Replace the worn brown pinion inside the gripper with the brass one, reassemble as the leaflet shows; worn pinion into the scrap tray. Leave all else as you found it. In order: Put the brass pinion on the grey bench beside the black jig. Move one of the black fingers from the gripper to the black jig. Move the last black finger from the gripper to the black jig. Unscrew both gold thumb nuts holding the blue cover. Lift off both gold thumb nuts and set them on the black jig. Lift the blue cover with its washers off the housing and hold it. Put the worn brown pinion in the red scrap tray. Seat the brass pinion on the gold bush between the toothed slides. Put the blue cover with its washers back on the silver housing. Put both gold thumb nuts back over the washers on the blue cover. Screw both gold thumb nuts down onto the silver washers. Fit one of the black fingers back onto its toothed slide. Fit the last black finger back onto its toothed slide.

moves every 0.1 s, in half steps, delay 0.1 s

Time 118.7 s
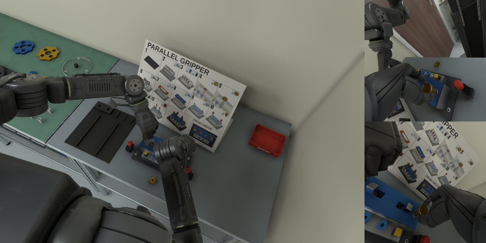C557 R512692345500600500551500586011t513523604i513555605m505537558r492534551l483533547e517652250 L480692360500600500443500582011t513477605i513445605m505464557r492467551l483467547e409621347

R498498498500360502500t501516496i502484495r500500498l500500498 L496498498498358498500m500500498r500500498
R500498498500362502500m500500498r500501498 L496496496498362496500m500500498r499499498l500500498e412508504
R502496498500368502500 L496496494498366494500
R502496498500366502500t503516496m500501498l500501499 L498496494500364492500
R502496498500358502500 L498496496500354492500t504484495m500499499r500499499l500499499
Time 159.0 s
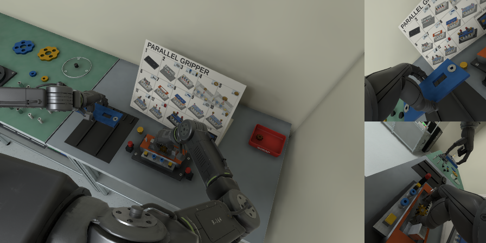C557 R496702352500600500408500540015t513520604i513558605m506538553r492536547l482535543e537636277 L437680378500600500458500409054t513496605i520429605m505429605r491464547l482465543e353621342

R500440496t500497500i500503500m500499502r500500501l500500501
R508440496500506500500t500494500i500506500m500500505r500497503l500499504 L506498494
R518448496500512500500m500500505r500499505 L514500490
R536464495500524500500m500500505r500499503l500499502 L530502485
R552478491500536500500m500500504r500500502l501498503 L549506477
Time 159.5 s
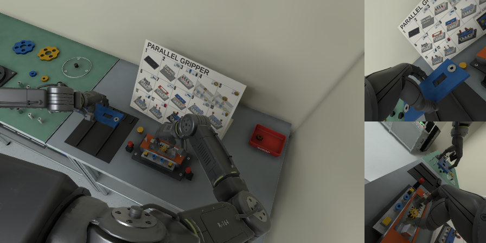C557 R498692352500600500410500543023t513515604i513564605m506537558r492534551l482534546e541633275 L438681377500600500458500409054t513496605i520429605m505429605r491464547l482465543e354621342

R566490490500544500500m500500504r500500502l501499503 L569508470
R574494488500550500500 L585512462
R576496490500552500500r500500502 L595512458
R576496490500552500500r500500502l500500501 L601514454e596534504
R576496490502552500500 L601514454e598532502
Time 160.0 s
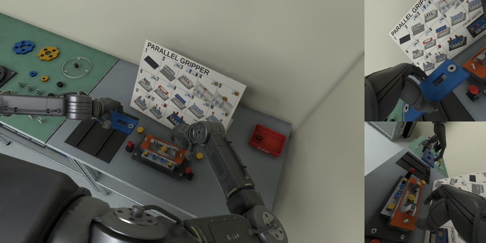C557 R513690351500600500430500571024t513514604i513565605m506537562r492534554l482532549e547630265 L455683370500600500458500409054t513496605i520429605m505429605r491464547l482465543e369629343

R576496490502550500500 L603516452e602528498
R574498490502550500500 L603514452
R570500490500550500500 L603514452
R558506491500552498500 L601514452t502472497
R542512493500552498500 L601514454
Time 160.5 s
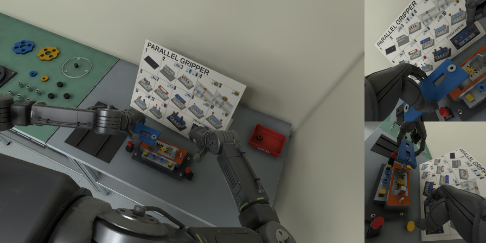C557 R526690349500600500455500589024t513514604i513565605m506537562r492534555l482532550e550627259 L473687362500600500458500409054t513496605i520429605m505429605r491464547l482465543e385633342

R526518495500552498500 L597514454e603510474
R514522496502552500500 L593512458
R506526498502552500500 L579512464
R500530498500552500500 L563510469
R498530498500550498500 L541512479
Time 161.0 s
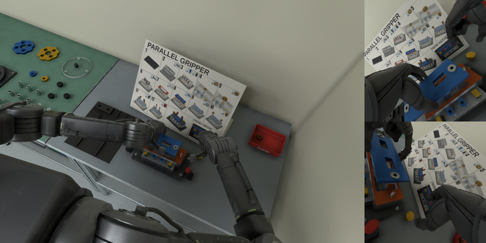C557 R531695348499600500489500599024t513514604i513565605m506537562r492534555l482532550e547631254 L492690354499600500458500409054t513496605i520429605m505429605r491464547l482465543e405636337

R496528498500546498500 L520512488
R496522500500536498500 L506510494
R496514500500526498500
R496508498
hold
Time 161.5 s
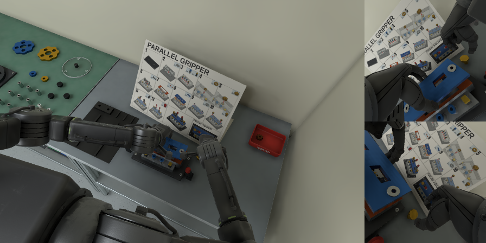C557 R531699349500600500516500599024t513514604i513565605m506537562r492534555l482532550e539639253 L496692353500600500458500409054t513496605i520429605m505429605r491464547l482465543e410636334

R498500498
hold
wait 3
R494498500
hold
hold
